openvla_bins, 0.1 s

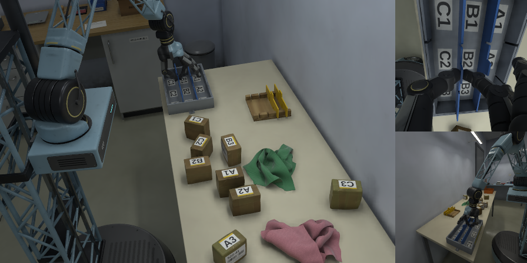R -92 -255 1846, 22 75 62, 96 -27 -1, 0, tips 0 -11 175, 30 99 175, 0 9 177, -30 94 176. Camera 1019, -9 -78 -61

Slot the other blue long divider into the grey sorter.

128 130 130 128 128 128 0 128 128 128 128 128 128 128 128 128 128 128 128
